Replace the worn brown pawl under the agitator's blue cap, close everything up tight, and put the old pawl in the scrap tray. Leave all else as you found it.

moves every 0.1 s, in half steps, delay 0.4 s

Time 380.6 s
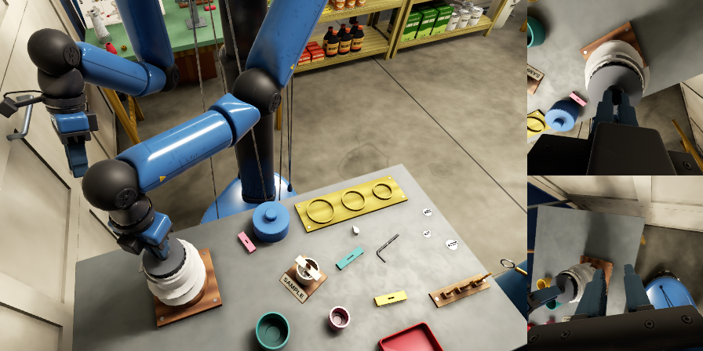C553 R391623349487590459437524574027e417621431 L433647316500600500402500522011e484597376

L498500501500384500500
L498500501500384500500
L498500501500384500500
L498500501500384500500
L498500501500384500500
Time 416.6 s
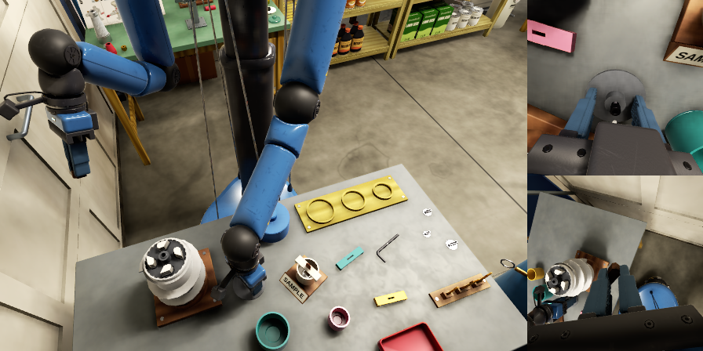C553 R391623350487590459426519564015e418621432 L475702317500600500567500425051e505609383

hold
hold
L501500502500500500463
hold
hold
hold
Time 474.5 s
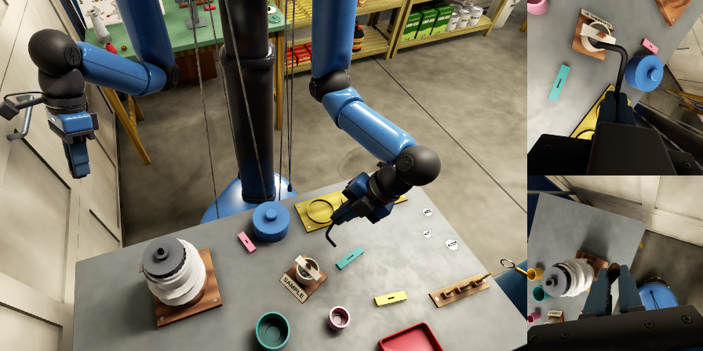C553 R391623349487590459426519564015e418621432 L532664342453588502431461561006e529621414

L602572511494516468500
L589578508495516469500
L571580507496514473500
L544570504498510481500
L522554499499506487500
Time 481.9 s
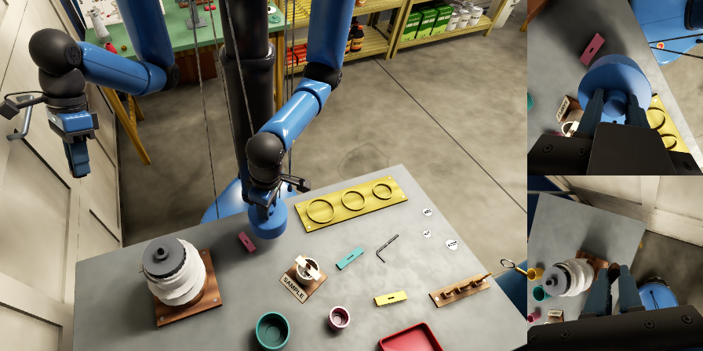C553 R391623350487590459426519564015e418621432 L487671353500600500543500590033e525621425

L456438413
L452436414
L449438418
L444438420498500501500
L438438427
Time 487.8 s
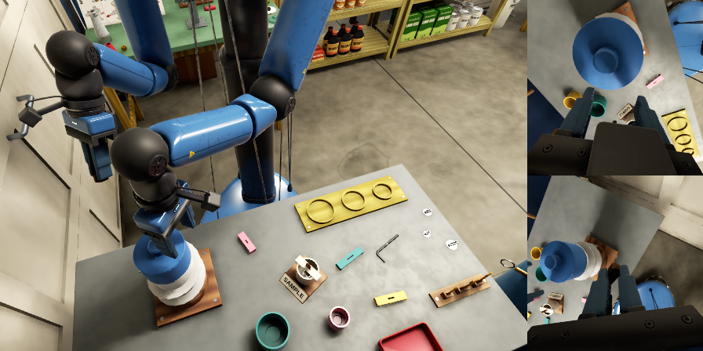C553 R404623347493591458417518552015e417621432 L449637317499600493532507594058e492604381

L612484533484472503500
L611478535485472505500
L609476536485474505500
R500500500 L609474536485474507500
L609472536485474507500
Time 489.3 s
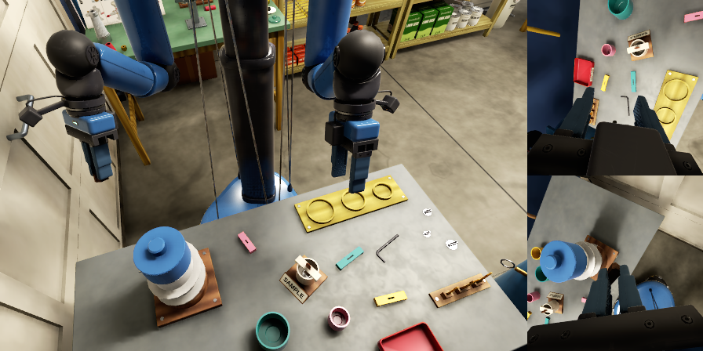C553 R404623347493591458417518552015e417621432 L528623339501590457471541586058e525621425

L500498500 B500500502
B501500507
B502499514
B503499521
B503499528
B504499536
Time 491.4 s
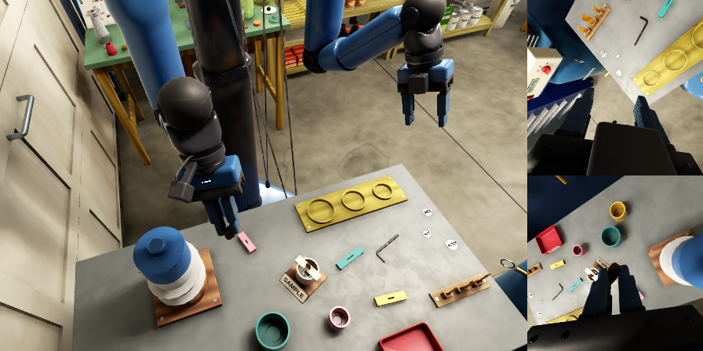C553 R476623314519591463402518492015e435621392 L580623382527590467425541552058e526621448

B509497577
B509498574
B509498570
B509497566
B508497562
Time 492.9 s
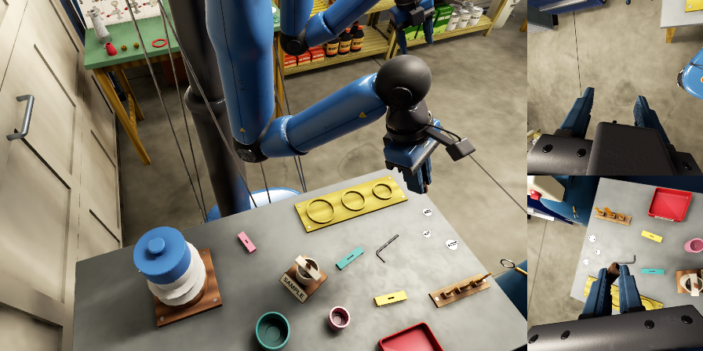C553 R563623337539591485432518429015e482621368 L596623458542590493410541489058e511621471

hold
hold
hold
R500516480503504503500
R501536458504508505500
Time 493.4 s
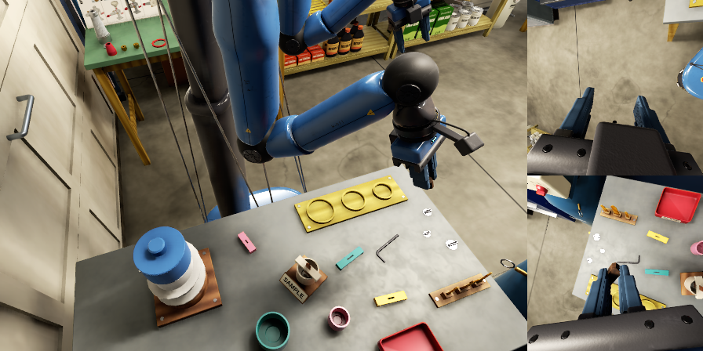C553 R566623339540591486434518427015e485621367 L595623460543590494410541486058e509621472

R500552438508512507500
R501562425509514511500
R502570418510518513500
R502572418510520513500
R499572417511522515500
R499572417509522516500
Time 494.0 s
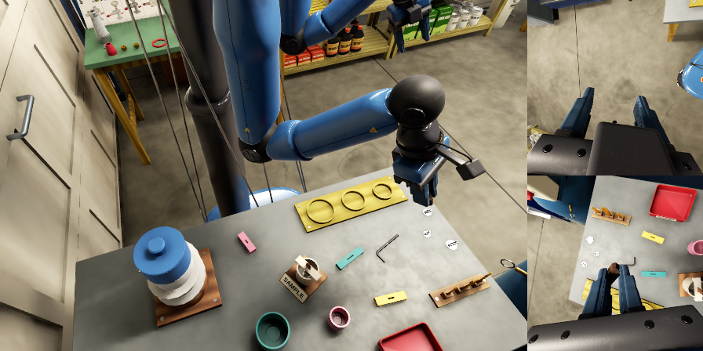C553 R566630331536593488430518431015e486621367 L595623460542590494410541486058e510621472

R499572417507522516500
R499572417507522516500
R499572417507522516500
R501570416507522515500
R501564416506520513500
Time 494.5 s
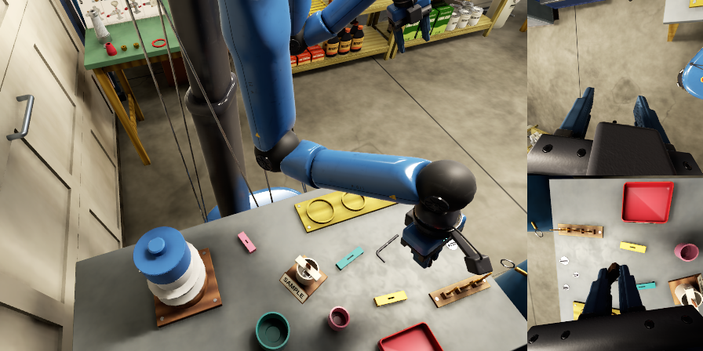C553 R566650308521598493416515448015e495620359 L595623460542590494410541486058e510621472

R502560422504516514500
R500552443502512510500
R500544467501508506500
R501536484
R500526496498502501500
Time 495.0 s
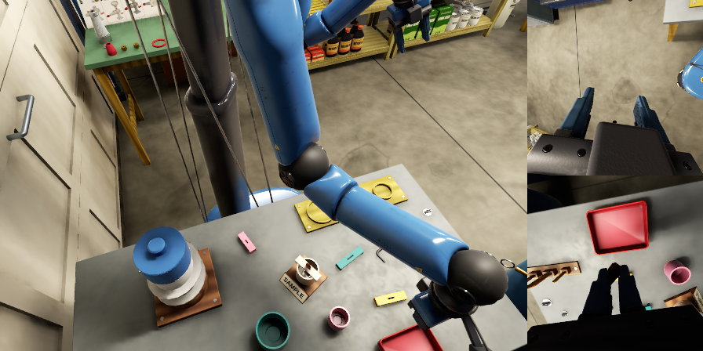C553 R566670285506600499406505467015e508615344 L595623460542590494410541486058e509621472

R499514503
R501504502
hold
hold
R504524500
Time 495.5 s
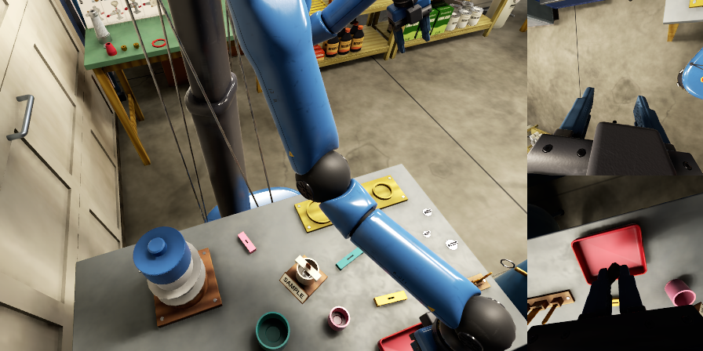C553 R566682276500600500404500474015e514611335 L595623460542590494410541486058e509621472

R507552501
R508562503
R507560501
R504548500
R503532501500500500519
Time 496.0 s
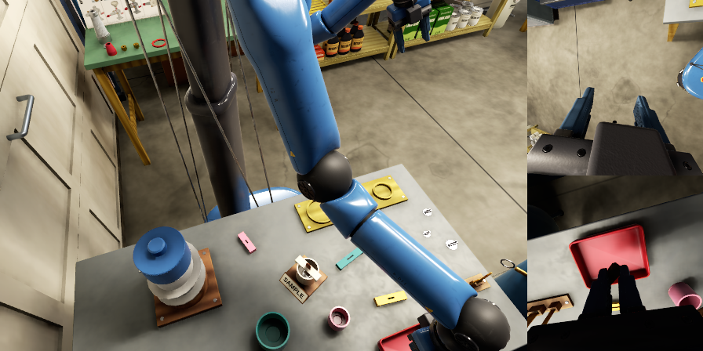C553 R567687276500600500403500474015e515610334 L595623460542590494410541486058e510621472

R500516500
hold
hold
hold
hold
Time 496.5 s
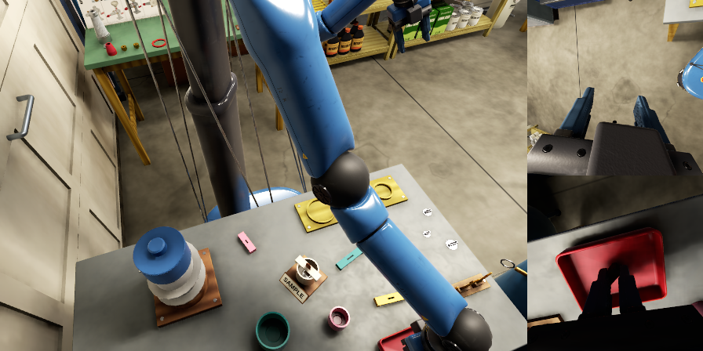C553 R568700276500600500403500474015e520606329 L595623460542590494410541486058e510621472

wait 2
R500474500
R500448500
R499432503
R499426503
R500436500
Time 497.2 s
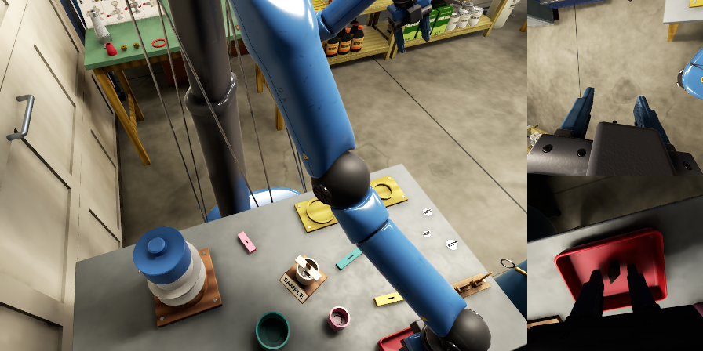C553 R568700276500600500403500474034e520606329 L595623460542590494410541486058e509621472

R500454500
R500478500
R500494500
hold
hold
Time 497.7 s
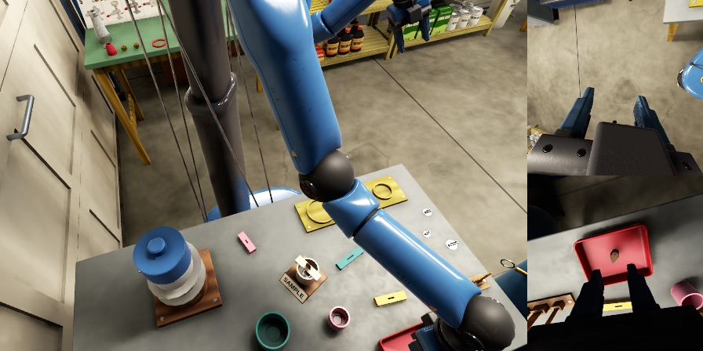C553 R568683276500600500403500474034e515610335 L595623460542590494410541486058e510621472

hold
hold
hold
hold
hold
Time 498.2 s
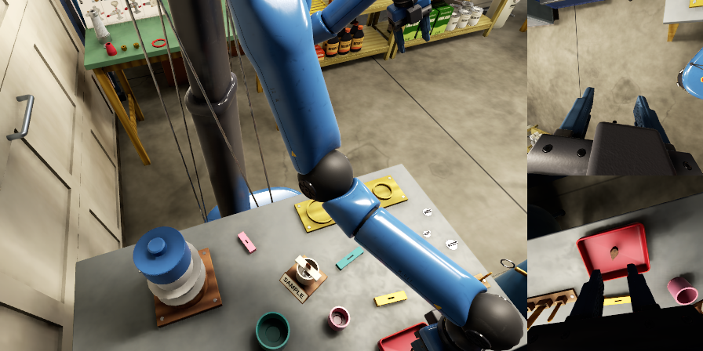C553 R568680276500600500403500474034e515610335 L595623460542590494410541486058e510621472

hold
hold
hold
hold
hold
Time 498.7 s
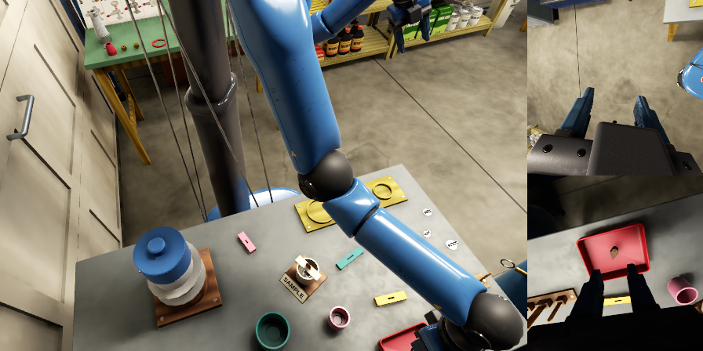C553 R568680276500600500403500474034e515610335 L595623460542590494410541486058e510621472

done
